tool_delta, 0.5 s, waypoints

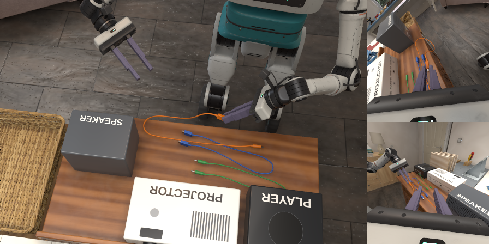R -135 1018 677, 61 36 -71, -78 9 -63, 39. L 138 1156 585, -73 69 -1, 34 37 86, 10. Base. Camera 1258, -1 90 44, 100 1 0

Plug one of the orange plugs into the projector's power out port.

R444531503527472531500 L632468600518515549490 B500500500
